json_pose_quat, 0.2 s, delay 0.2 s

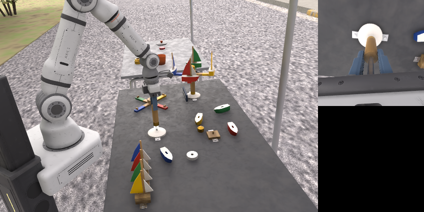R 438 -189 153, 0 0 -100, -67 -75 0, 26. Base. Camera -477 -873 737, 72 52 -46, 54 -83 -9
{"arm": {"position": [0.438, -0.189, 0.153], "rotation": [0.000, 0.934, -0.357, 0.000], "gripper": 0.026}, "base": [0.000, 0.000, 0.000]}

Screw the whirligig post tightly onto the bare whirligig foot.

{"arm": {"position": [0.436, -0.186, 0.147], "gripper": 0.000}}
